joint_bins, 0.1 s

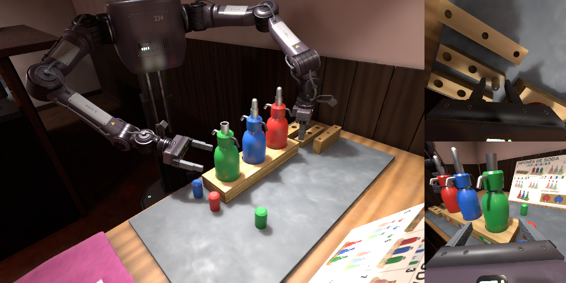R joints 69 37 -122 88 34 -3 -106, 580 0 122, 63 75 -21, 77 -64 0, 104. L joints 90 45 -123 58 -61 17 -34, 563 427 64, 0 0 -100, 62 -78 0, 42. Torso joints 783. Base. Camera 1194 -212 585, -79 31 -53, 42 91 -8

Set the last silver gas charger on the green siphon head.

128 128 128 128 128 128 128 241 128 128 128 128 128 128 128 27 128 128 128 128
